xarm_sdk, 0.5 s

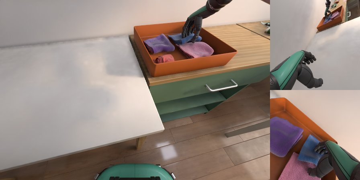R 764 -282 847, -13 -3 -99, 96 23 -13, 62, tips 15 9 124, 21 85 126, 4 85 125, -13 86 121, -28 88 110. L 415 470 931, 12 -9 -99, -82 55 -15, 66, tips 15 -6 124, 21 -88 125, 4 -88 125, -12 -88 121, -27 -88 110. Base. Head 0 32. Camera 245 0 1088, 59 0 -80, 0 -100 0
right.set_servo_cartesian([763.9, -282.2, 847.2, -172.3, 0.1, 103.3])
right.set_gripper_position(545)
right.move_thumb(14.7, 8.5, 124.2)
right.move_index(21.2, 84.8, 125.5)
right.move_middle(4.0, 85.5, 124.9)
right.move_ring(-12.8, 85.5, 121.2)
right.move_little(-27.7, 88.0, 109.5)
left.set_servo_cartesian([414.8, 470.3, 931.2, -171.4, -0.3, -124.0])
left.set_gripper_position(585)
left.move_thumb(15.3, -6.4, 124.0)
left.move_index(20.7, -87.5, 125.5)
left.move_middle(4.0, -87.5, 125.4)
left.move_ring(-12.3, -88.1, 121.1)
left.move_little(-26.9, -87.6, 109.7)
base.move(0.0, 0.0, 0.0)
head.move(-0.1, 32.0)

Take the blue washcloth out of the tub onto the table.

right.set_servo_cartesian([765.1, -282.9, 846.7, -169.5, 0.1, 103.3])
right.set_gripper_position(344)
right.move_thumb(14.8, 20.8, 124.3)
right.move_index(21.2, 72.8, 125.5)
right.move_middle(4.0, 73.0, 124.9)
right.move_ring(-12.8, 73.2, 121.2)
right.move_little(-27.8, 77.4, 109.4)
left.set_servo_cartesian([414.7, 470.2, 931.3, -171.4, -0.3, -124.0])
left.set_gripper_position(583)
left.move_thumb(15.3, -6.8, 124.0)
left.move_index(20.6, -87.6, 125.1)
left.move_middle(3.6, -87.4, 125.2)
left.move_little(-27.8, -88.9, 109.9)
base.move(-0.1, 0.0, 0.0)
